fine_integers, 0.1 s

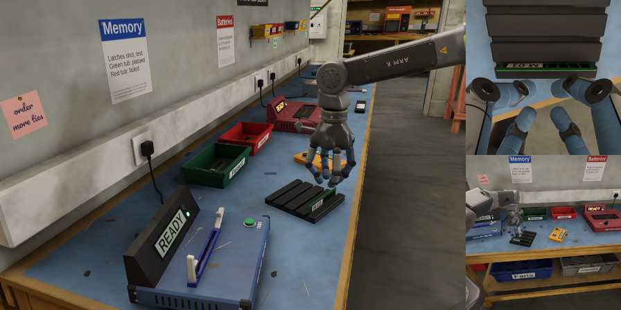R 480 -9 96, 0 0 -100, -43 -90 0, 27, tips 0 -22 147, 22 0 146, 0 22 146, -22 0 146. Camera -101 537 478, 83 -40 -38, -45 -89 -3
47953,-877,9605,30586,-6987,53,2717,0,-2159,14671,2158,0,14639,1,2158,14639,-2159,0,14639

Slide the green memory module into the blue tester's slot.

47967,-810,9632,30663,-6917,7,2725,0,-2137,14646,2105,0,14655,1,2104,14655,-2105,0,14655
